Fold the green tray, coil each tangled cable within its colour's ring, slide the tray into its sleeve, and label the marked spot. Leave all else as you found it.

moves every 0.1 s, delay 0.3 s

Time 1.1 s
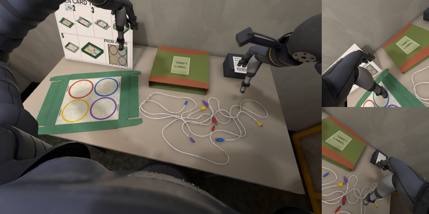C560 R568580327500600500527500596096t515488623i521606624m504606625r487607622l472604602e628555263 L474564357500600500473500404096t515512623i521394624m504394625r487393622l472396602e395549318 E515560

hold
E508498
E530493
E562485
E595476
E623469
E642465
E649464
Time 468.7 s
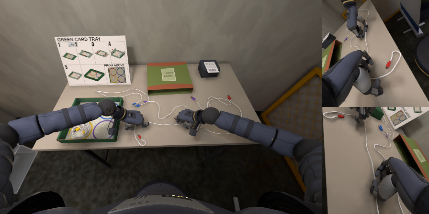C554 R531666338500600501424499565003t517534606i518560608m506544575r490540566l479539559e612597277 L469660331496600500401496490030t516484607i516422608m506457574r490460566l479461559e387586286 E500554

L501503500500550500500
L501504499499542500500
Ri499502502 L500503500500525500500
L500501501500509500500
hold
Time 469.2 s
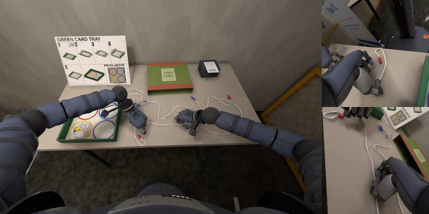C554 R531666338500600501424499565003t517534606i518560608m506544575r490540566l479539559e611597277 L470661330498600503431496572029t516484607i516422608m506457574r490460566l479461559e403587299 E500554

hold
L502500494500513500500t500497500i500504500e507497506
L505500487500527500500t501495499i501505500e514496510
L508500482499537500500i501505500e521497512
L509500479498542500500t500498500i500501500e524498512
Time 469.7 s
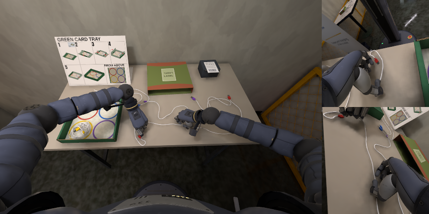C554 R531666338500600501424499565003t517534606i518560608m506544575r490540566l479539559e612597277 L470662330499600503450496586029t516484607i516422608m506457574r490460566l479461559e409587303 E500554

L509500478498544500500t500498500i500502499m500500498r500500499l500500499
L508499478498544501500t500499500i500501500m501500500r500500501l500500501
L507499481499539501500t500501500i500502500m500500499r500499500l500501500
L505500485499532501500t500498499i500504499m500500498r500499498l500500498
L503500491499519501500t500499500i500499500m500500501r500500501l501500500
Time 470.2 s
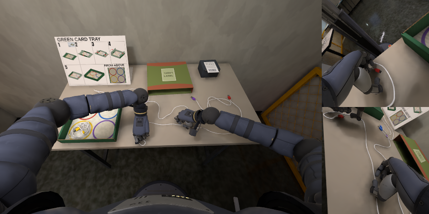C554 R531666338499600501424499565003t517534606i518560608m506544575r490540566l479539559e611596277 L474662320501600502520498598021t516479606i517428607m506457574r490460565l479461559e420585309 E500554

Li500499500r500501501l500500501
hold
hold
L500506501
L500512500
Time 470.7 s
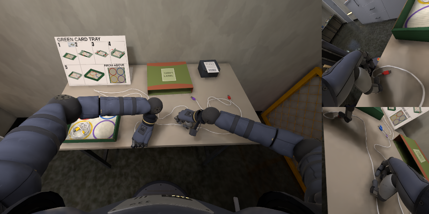C554 R531666338499600501424499565003t517534606i518560608m506544575r490540566l479539559e611597277 L476661314500600500556500583020t516478606i517429607m506457574r490460566l479461559e425585310 E500554

L500514500
L500511500
L500506500
hold
R500503500
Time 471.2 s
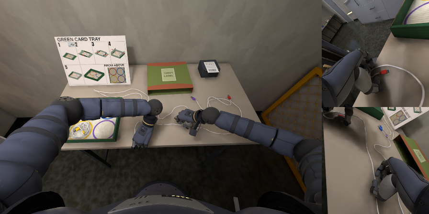C554 R531666338499600501424499565003t517534606i518560608m506544575r490540566l479539559e612596277 L476666314500600500556500583020t516478606i517429607m506457575r490460566l478461560e426588309 E500554

Li499499502
Lt501496501i500503502
Ri499502501 Li500504501
Lt501496500
Lt500497500i500504501
Li500504501
Lt500498500i500504501
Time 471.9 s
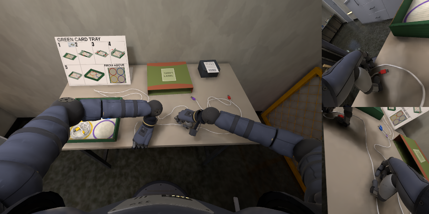C554 R531666339499600501424499565003t517534606i518560608m506544575r490540566l479539559e611597277 L476666314500600500556500583016t517475606i517432607m506457575r490460566l478461560e426588310 E500554

Lt501497500i501504501
L500503501t501497500i501504501
Rt501500501 Lt500497501i500504501e501498501
Lt500497501i500504501
Lt500497500i500504501
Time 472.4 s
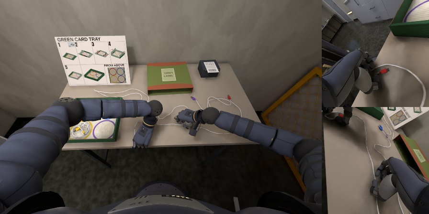C554 R531666339500600501424499565003t517534606i518560608m506544575r490540566l479539559e611597277 L476666314500600500556500583010t517472606i518437607m506457575r490460566l478461560e426588310 E500554

Lt500496500i500504501
Li500504501
Lt500497500i500504501
Rt500500499 Lt500497500i500505500
Lt500497500
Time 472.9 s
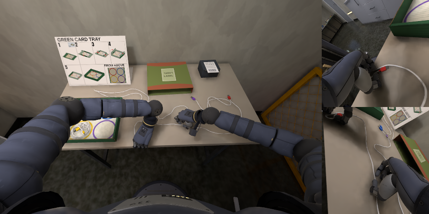C554 R531666339500600501424499565003t518534607i518560608m506544575r490540566l479539559e611597277 L476666314500600500556500583003t517467606i518441607m507457575r490460566l478461560e427587310 E500554

Lt500497500i500504500
Lt500497500i500504501
Rt500500501 Lt500497500
Lt500497500i500504500
Lt500496500
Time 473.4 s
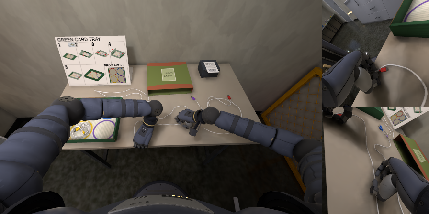C554 R531666338500600501424499565003t518534606i518560608m506544575r490540566l479539559e611597277 L476666314500600500556500583000t517464606i519446607m507457575r490460566l478461560e427587310 E500554

Ri500502502 Lt501495500i501504500
Lt500500499i500500501
Lt501498498i501503499m500500499r500500499l501500499
Ri499501502 Lt501496497i501505497m500500497r500500497l501500497
hold
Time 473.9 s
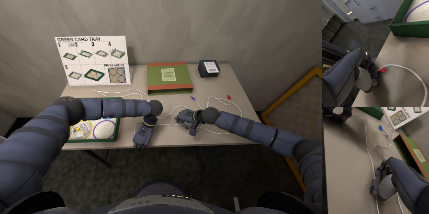C554 R531666339500600501424499565003t518534606i518560608m506544575r490540566l479539559e611597277 L476666314500600500556500583000t517461607i519447608m507457575r490460566l478461560e426587310 E500554

Li500504499m500500497r500500497l501500497
Lm500500497r500500497l501500497
Lm500500497r500500497
Lm500500497r500500497l500499498
L501503501500497499500m500500497
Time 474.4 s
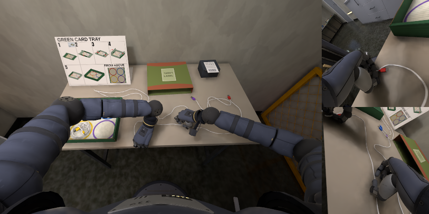C554 R531666339499600501424499565003t518534607i518560608m506544575r490540566l479539559e611597277 L476666314500600500556500583000t518462606i519448607m507457571r490460563l479461556e427587310 E500554

L503502503500484499500m500500497r500499498l500499499
L507500505500468500500m500500497l500499499
L509499507500454500500m500499498l500499499
L508498509500445500500r499499499l500499499e474506488
L506497510500442499500e466504485
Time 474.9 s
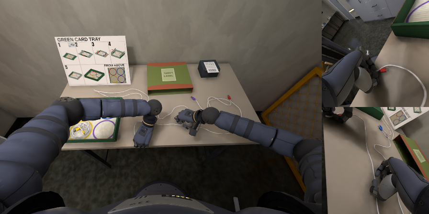C554 R531666339499600501424499565003t518534607i518560608m506544575r490540566l479539559e611597277 L477666315500600500542500591000t518462606i519448607m507456566r490460559l479460553e424588309 E500554

Ri499503501 L504497510500442499500r500499499e463504481
L502498511500442499500r500498499e460504476
L501499512500443499500e462503474
Rt499500499 L500500512500447500500e465501475
L499500512500451500500e470500477
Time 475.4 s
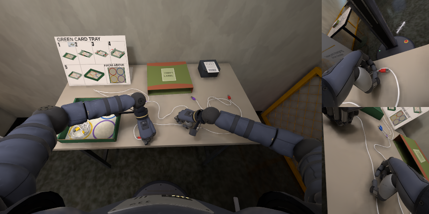C554 R531666338500600501424499565003t518534607i518560608m506544574r490540566l479539559e612596277 L480665319500600500456500590000t518462607i519448608m507456565r490459558l478459552e412591302 E500554

L499499511501456499500e476499480
L500499509501462499500e481498484
Rt500500501 L500500507500467500500
L499501505500470500500
L499500505500472499500
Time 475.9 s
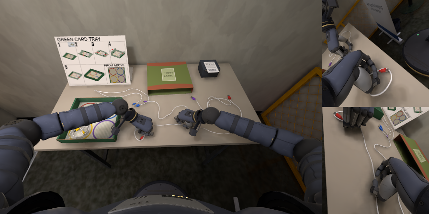C554 R531666338500600501424499565003t517534606i518560607m506544575r490540566l479539559e612597277 L480665325500600500401500511000t517462607i519448608m507456565r490457557l478459552e394591289 E500554

Ri499502502 L499500505500473499500
L498501505500472500500
Rt501499500 L496502505500470501500
L495503505500467501500
L494502506500464500500
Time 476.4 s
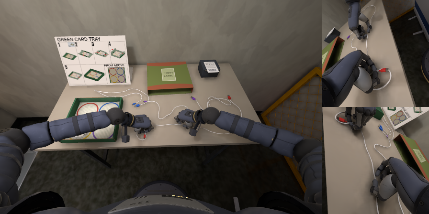C554 R531666338500600501424499565003t517534606i518560608m506544575r490540566l479539559e612597277 L480665328501600500409500459000t517462607i519448608m507456565r490457557l478459552e390595282 E500554

Ri499502502 L494502506501464500500
L494503506501468500500
L496503503500480500500
hold
L499502501
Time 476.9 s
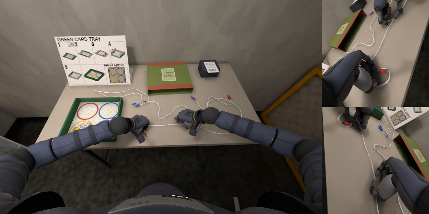C554 R531666338500600501424499565003t518534606i518560608m506544575r490540566l479539559e612597277 L477666331501600500449500414000t517462607i519448608m507456565r490457557l478459552e395607271 E500554

hold
hold
Lt500498498i500500499m500500502r500501502l501500501
Lt500503500i499493500m500501505r500502504l500500503
Lt500507500i499489500m500503506r500502507l500501504
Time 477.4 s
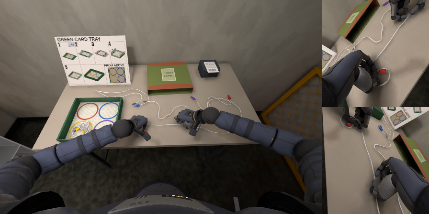C554 R531666338499600501424499565003t518534606i518560608m506544574r490540566l479539559e611597277 L476666332501600500460501408000t518462607i519448607m507456565r490457557l478459552e396609270 E500554

Lt500508501i498489501m499500507
Lt500507501i499491502r500501505l500501502
Lt500505501m500499503r500500502l500500502
L500501500i499496501
Li499498501l501501503
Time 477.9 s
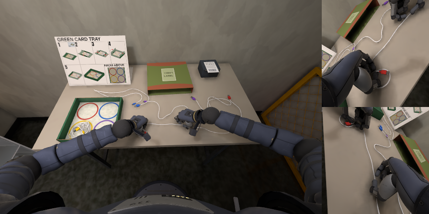C554 R531666338499600501424499565003t518534606i518560608m506544574r490540566l479539559e611597277 L476666332501600500460500408003t517467606i518440607m507458571r490460564l478460556e396609270 E500554

Lt500497499i500502499m500500499r500500499l501501501
Lt501495499i501504499m500500497r500500497l501500498
hold
Lm500500497r500500497
L500500500i500502500m500500497r500500497l500500498
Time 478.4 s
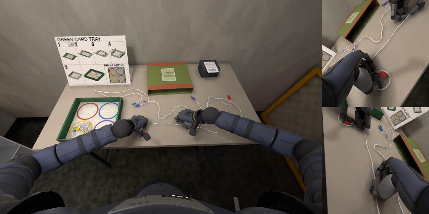C554 R531666338499600501424499565003t518534606i518560608m506544574r490540566l479539559e611597277 L476666332501600500460500409008t517469606i518437607m506457573r490460565l479461559e396609270 E500554

Ri499503502 L500496500500501500500m500500497l500500498
L500492500500502501500m500500497r500500497l500500498
L500489500500503501500t499500500m500500497r500499498l500499498
L500489500t499503501i499498501m500500502r500499502l500500501
L500493500500501499500i499497501m500500506r500500503
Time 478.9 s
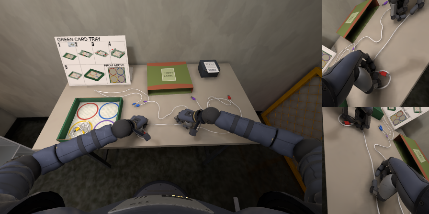C554 R531666338499600501424499565003t518534606i518560608m506544574r490540566l479539559e611597277 L476665331501600500459500409002t518466605i518440607m507457568r490460561l479460555e395608270 E500554

L500498501t500503501
Lm500500502r500500502l500500502
Lm500500502r500500502
Ll500500502
Lr500500502l500500502
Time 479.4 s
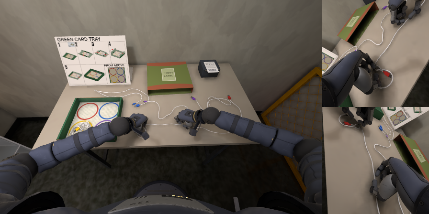C554 R531666338499600501424499565003t518534606i518560608m506544574r490540566l479539559e612597277 L476661331501600500456500410006t517468606i518437608m507457572r490460562l478460556e394607271 E500554

L500499500500506500500t499507500i499493500r500500502
L499498500500520500500t498514501i498485500
L497497500500531501500t498513502l501501501
L497497500500536500500t498508500
L497497500500536500500
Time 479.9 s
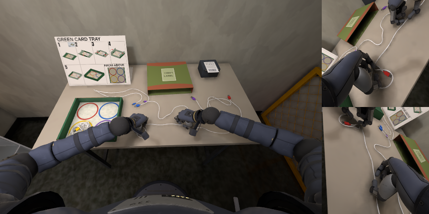C554 R531666338499600501424499565003t518534606i518560608m506544575r490540566l479539559e611597277 L476661331501600500454500411009t517471607i518436608m507457574r490460565l478460558e393606271 E500554

L497498500500534499500t500501499
L497499500499532499500
L497500500499531500500
L497500500500532501500
L497500500500535501500
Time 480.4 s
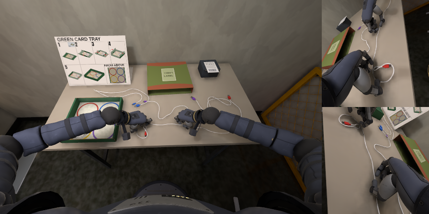C554 R531666338499600501424499565003t518534606i518560608m506544575r490540566l479539559e612597277 L475660331500600500409500459029t515484607i516422608m507457574r490460566l479461559e387590283 E500554

L497500500500540501500
L497500499500546501500
L496500499500551502500
L497501500501553502500e534496529
L498502500501551501500
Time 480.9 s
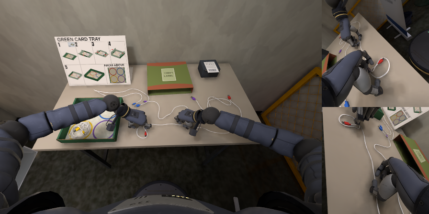C554 R531666338500600501424499565003t518534606i518560608m506544575r490540566l479539559e612597277 L473660331498600501403498523029t515484607i516422608m507457574r490460566l479461559e395588292 E500554

L498503499501545501500
L498504499501533501500
L499502500501517501500
hold
hold
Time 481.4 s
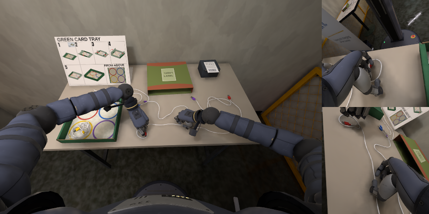C554 R530666338499600501424499565003t518534606i518560608m506544575r490540566l479539559e611597277 L471661330499600504456496590029t515484607i516422608m507457574r490460566l479461559e410587303 E500554

L509504497499512500500
L516508494499523500500
L514512496500518500500e523502508
L505513499500504501500
L500509501500485500500
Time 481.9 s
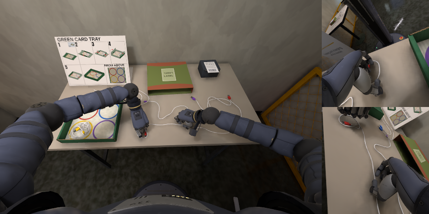C554 R531666338500600501424499565003t518534606i518560608m506544574r490540566l479539559e612597277 L474662329500600504475496597029t515484607i516422608m507457574r490460566l479461559e417588306 E500554

R500503500499501499500 L498504501500469500500
L497504501500456500500
L497504502500448500500t502501500e462505477
R497503500500499500500 L496503502500447500500t503501500e460502475
R493503500500497500500 L496503502500450499500e464502474
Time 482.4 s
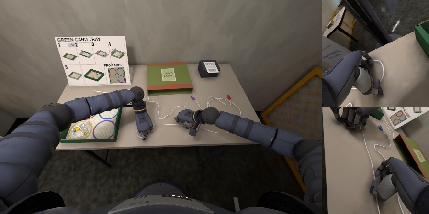C554 R530666339500600501424499566003t518534606i518560608m506544575r490540566l479539559e611597277 L476666329499600504465496594028t514483607i516423607m507457574r490460566l479461559e416590305 E500554

R489503500499496499500 L497503502500454499500t503501500i499498502e469501475
R488502500499496499500 L497503501500458499500
R489503500 L497504501499462500500
R490503500500497500500 L497504501499466500500t502501500
L497503500500469500500
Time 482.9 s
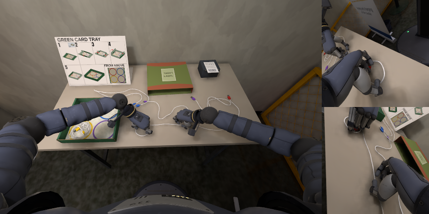C554 R528666339500600501423499563003t518534606i518560608m506544575r490540566l479539559e610597279 L475666330496600502405495532029t515484607i516423607m507457574r490460566l479461559e398591293 E500554

L497503500500472500500i499498502
L498504500500473500500
L497504501500473500500i499497502
L497504501500472500500
L497504500500470500500
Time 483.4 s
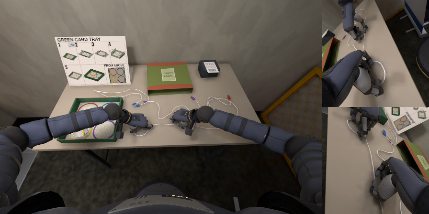C554 R524666339499600501420499560003t518534606i518560608m506544575r490540566l479539559e608598281 L474666330496600498405496469029t517484607i516423607m507457574r490460566l479461559e389592284 E500554

L497504500499467501500
R499502500i499503503 L497504500499464501500
L497504501500460501500t500501500
L496504501500456501500t499500500i499497502e521530483
L497504501500456501500e525529487
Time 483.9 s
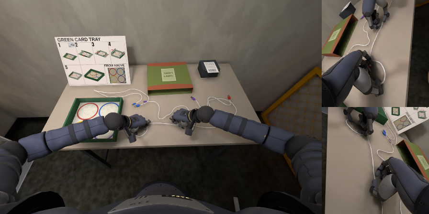C554 R524666339499600501420499560003t518534606i518560608m506544575r490540566l479539559e608598281 L474666330498600496434496425029t517484607i516422607m507457574r490460566l479461559e390601274 E500554

L497503501500462501500
L499496500499478501500
Ri499503502 L500488500499498501500
L500486502500523500500i500499500
L498490501500543500500i501502499
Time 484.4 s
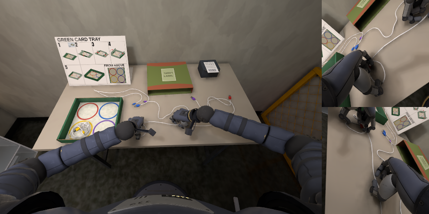C554 R524666339499600501420499560003t518534606i518560608m506544575r490540566l479539559e608598281 L473665330500600496493496400029t516484607i516422608m507457574r490460566l479461559e400613269 E500554

L498494501500550500500
L499497501500548499500i500502499
R500503500 L500499501499543499500
L500499501500539499500
L500499502500536499500
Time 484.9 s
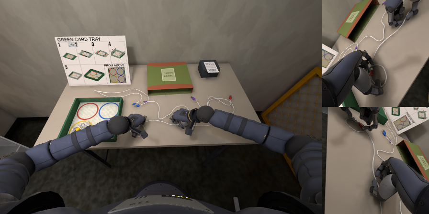C554 R524666339499600501420499560003t518534606i518559608m506544574r490540566l479539559e608598281 L473660330497600497443495418030t516484607i516421608m507457574r490460566l479461559e389600275 E500554

Ri499504501 L500500502500534499500
L501500501500534499500
L501500500500536500500
L500500500500539500500
Ri499503502 L501500500499543500500
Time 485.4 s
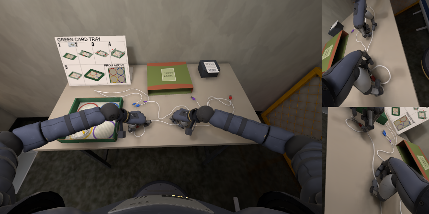C554 R524666339499600501420499560003t518534606i518560608m506544574r490540566l479539559e608598281 L473660331496600499404496472030t516484607i516422608m507457574r490460566l479461559e389590285 E500554

L501500500499548500500
L502500500500552499500e533498529
L501501500500554499500
L501502500500554500500
L501503500500548501500
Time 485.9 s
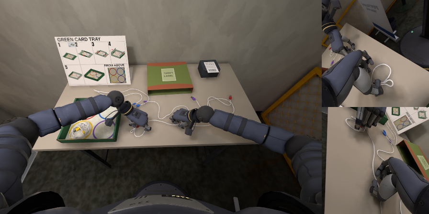C554 R524666339499600501420499560004t518534606i518561607m506544575r490540566l479539559e608598281 L473660331496600502408495540030t516484607i516422608m507457574r490460566l479461559e398589294 E500554

Ri499502503 L500504500501539501500
L499503500500523500500
L499502500500509500500
hold
hold
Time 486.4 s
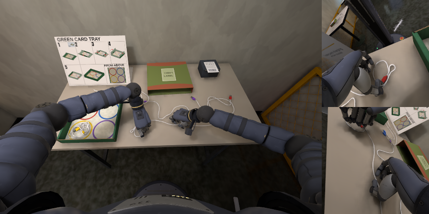C554 R524666339499600501420499560004t518534606i518560608m506544575r490540566l479539559e608598280 L474661330499600504473496596030t516484607i516422608m507457574r490460566l479461559e415588305 E500554

R501503499499498499500 L500502504501513501500e511495507
R501503499499495499500 L499504507501524500500e519494510
R500503500500494500500 L500509506500521500500e518498507
R500503500500494500500 L500514503500508500500
L499511501501487500500
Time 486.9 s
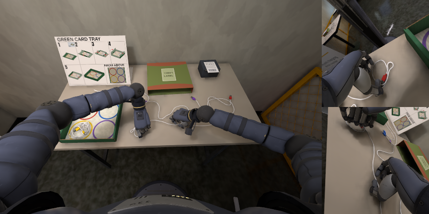C554 R524666339500600500420499559004t518533606i518560608m506544575r490540566l479539559e608597281 L474662331500600505488495599030t516484607i516422608m507457574r490460566l479461559e419587307 E500554

L499505500500468500500
R500503499i500502501 L499504499500453500500
L499504500500445500500t501500500e463507479
L498504499499443500500e459505475
L497504499499445500500i499498502e460505473
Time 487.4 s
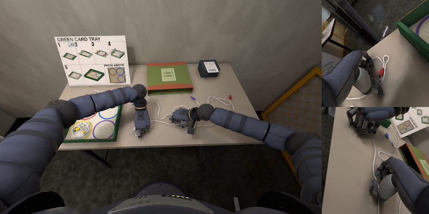C554 R524665339499600501415499553004t518533606i518560608m506544575r490540566l479539559e608596283 L474665333499600505477495597028t515484607i516423607m507457574r490460566l479461559e417590305 E500554

L498503498500448500500t503501500e463504472
Ri499501501 L498503498500452500500i499497502
L498503499500457499500
L499503499500461499500t502501500i499496502
L499504499500465499500i499496502
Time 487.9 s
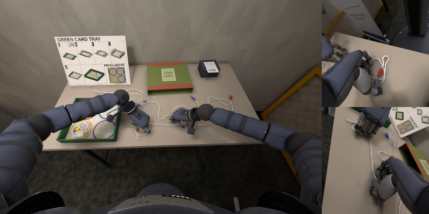C554 R524666339499600501415499553004t518533606i518561608m506544575r490540566l479539559e608596282 L473666332494600502407494536028t515483607i516424607m507457574r490460566l479461559e398591293 E500554

L499504499500468500500
L499504498499470500500i499496502
L499504498499471500500
Ri500500501 L498504499500470500500
L498504499500469500500
